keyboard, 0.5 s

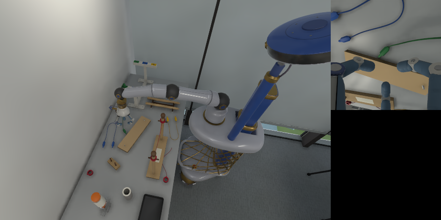R -233 1090 733, 3 97 -23, 72 14 68, 45, tips 0 -31 133, 26 16 132, -27 15 133. Base. Camera 1175, 4 78 62, 100 -5 0

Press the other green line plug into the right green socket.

> a3 f37 s10 i1 e6 l1
